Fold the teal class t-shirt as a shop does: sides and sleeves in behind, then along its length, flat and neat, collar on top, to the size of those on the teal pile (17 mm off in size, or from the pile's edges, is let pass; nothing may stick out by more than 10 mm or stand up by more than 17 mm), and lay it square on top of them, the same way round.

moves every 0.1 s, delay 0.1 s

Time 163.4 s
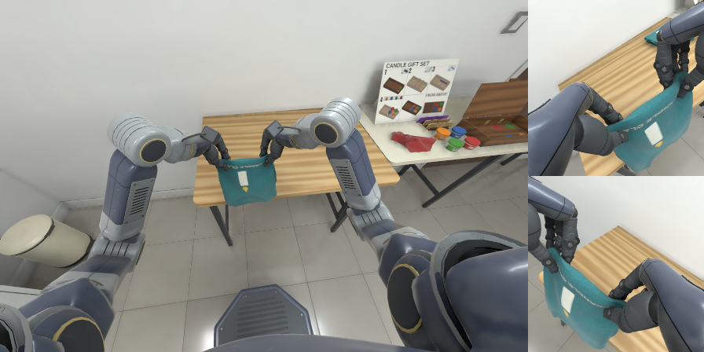C552 R500595339470595493459494591001t517535625i522551626m509552626r488547622l472549609e569611301 L472595335531595502490506401002t516464625i522448626m508448627r487453622l472451609e415610280 E492552

hold
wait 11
B501498500
B504493500
B509486500
B513479500
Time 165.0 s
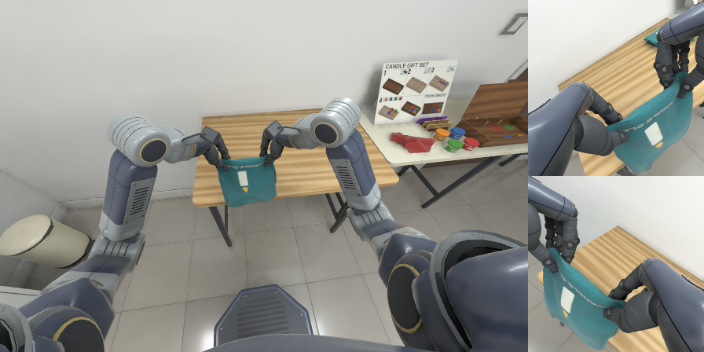C552 R501595339470595493459494591001t517535625i522551626m509552626r488547622l472549609e570611301 L473595335531595502490506401002t516464625i522448626m508448627r487453622l472451609e416610280 E492552

R504501502 B516472501
B520466501
B524461500
B526456500
B528451501
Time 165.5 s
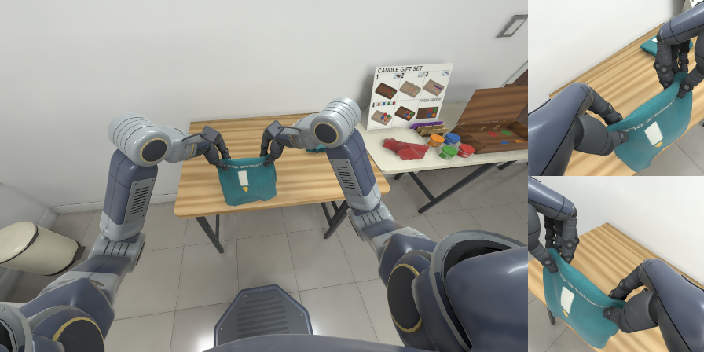C552 R501595340470595493459494591001t517535625i522551626m509552626r488547622l472549609e570611301 L473595335531595502490506401002t516465625i522448626m508448627r487453622l472451609e416610280 E492552

B531448501
B533445501
B534442501
B535441501
B536441501
